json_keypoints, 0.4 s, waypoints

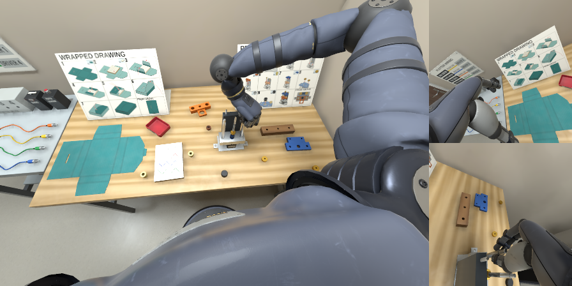R 401 -263 177, 3 3 -100, -72 -70 -4, 5, tips 16 34 125, 21 54 125, 5 53 123, -10 40 66, -22 39 59. L 508 342 458, 0 0 -100, -100 0 0, 96, tips 15 12 123, 23 -106 124, 6 -106 125, -10 -40 66, -21 -39 59. Base. Head -21 61. Camera 111 -24 642, 46 -18 -87, -36 -93 0
{"right": {"points": [397.0, -266.0, 297.0, 409.6, -254.2, 177.6, 392.0, -271.3, 176.6], "thumb": [15.9, 34.3, 125.1], "index": [21.2, 54.4, 124.8], "middle": [4.6, 53.3, 123.2], "ring": [-9.8, 40.0, 66.1], "little": [-21.6, 39.2, 59.2]}, "left": {"points": [508.1, 341.9, 578.2, 450.1, 341.8, 458.2, 566.1, 341.9, 458.2], "thumb": [15.1, 12.3, 123.0], "index": [23.2, -105.5, 124.3], "middle": [5.9, -106.2, 125.3], "ring": [-10.0, -40.2, 66.1], "little": [-21.4, -39.1, 59.4]}, "base": [0.0, 0.0, 0.000], "head": [-0.372, 1.058]}

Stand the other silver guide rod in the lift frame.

{"right": {"points": [398.3, -266.0, 317.8, 415.0, -250.2, 198.7, 389.2, -275.2, 197.1], "thumb": [16.0, 28.2, 125.1], "index": [21.2, 62.7, 125.5], "middle": [4.6, 61.8, 124.1], "ring": [-9.9, 40.1, 65.5], "little": [-21.4, 39.2, 59.5]}, "left": {"points": [508.3, 342.0, 578.2, 450.2, 342.0, 458.2, 566.2, 342.0, 458.2], "thumb": [15.1, 12.0, 123.1], "index": [22.6, -105.7, 124.2], "middle": [5.5, -106.2, 125.3], "ring": [-10.1, -39.9, 66.5], "little": [-20.9, -39.1, 60.1]}, "head": [-0.370, 1.057]}
